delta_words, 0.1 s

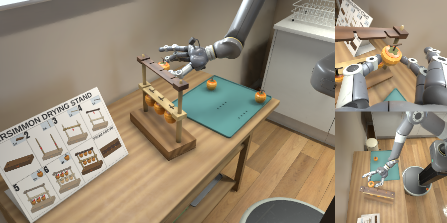R 2 542 1066, -93 37 1, -8 -23 97, 47, tips 0 -36 175, 30 95 177, 0 34 178, -30 94 176. Camera 1622, 0 58 81, 100 -1 0

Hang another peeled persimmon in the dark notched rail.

R left 16 near 11 ccw 1 close 14t500508498m500489497r500500500
